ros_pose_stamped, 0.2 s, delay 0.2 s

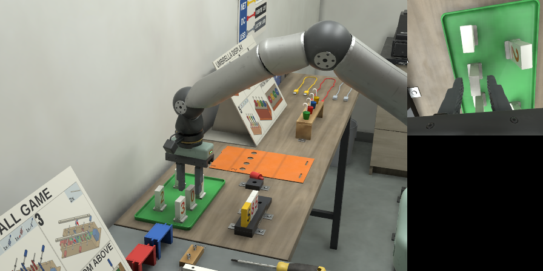R 637 96 63, 0 0 -100, 100 -6 0, 34. Base. Camera 150 1283 732, 33 -86 -38, -93 -36 0
pose: {position: {x: 0.6372, y: 0.0963, z: 0.0629}, orientation: {x: -0.726, y: -0.687, z: 0.001, w: 0.001}}
gripper: {position: 0.0343}
base: {forward: 0.0000, left: 0.0000, turn_left: 0.000}

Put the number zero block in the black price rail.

pose: {position: {x: 0.6366, y: 0.0962, z: 0.0370}, orientation: {x: -0.726, y: -0.687, z: 0.000, w: 0.000}}
